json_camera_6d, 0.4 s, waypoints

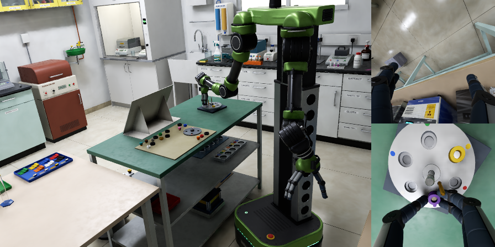R 162 -166 2526, 10 92 37, -30 38 -87, 17, tips 0 -17 145, 12 16 146, -12 17 146. L 450 266 1167, -4 100 2, 98 3 18, 126, tips 0 75 145, 12 -74 147, -12 -74 147. Base. Camera 848, -9 -92 -37
{"right": {"position": [0.162, -0.166, 2.526], "rotation": [0.949, 0.027, -0.314, -0.300, 0.384, -0.873], "gripper": 0.017, "thumb": [0.000, -0.017, 0.145], "index": [0.012, 0.016, 0.146], "middle": [-0.012, 0.017, 0.146]}, "left": {"position": [0.450, 0.266, 1.167], "rotation": [-0.181, -0.026, 0.983, 0.983, 0.032, 0.182], "gripper": 0.126, "thumb": [0.000, 0.075, 0.145], "index": [0.012, -0.074, 0.147], "middle": [-0.012, -0.074, 0.147]}, "base": [0.000, 0.000, 0.000]}

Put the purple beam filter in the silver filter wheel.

{"right": {"position": [0.162, -0.166, 2.526], "rotation": [0.949, 0.027, -0.315, -0.300, 0.384, -0.873], "gripper": 0.022, "thumb": [0.000, -0.020, 0.145], "index": [0.012, 0.019, 0.146], "middle": [-0.012, 0.020, 0.146]}, "left": {"position": [0.450, 0.266, 1.167], "rotation": [-0.181, -0.028, 0.983, 0.983, 0.032, 0.182], "gripper": 0.126, "thumb": [0.000, 0.075, 0.145], "index": [0.012, -0.074, 0.147], "middle": [-0.012, -0.074, 0.147]}, "base": [0.000, 0.000, 0.000]}
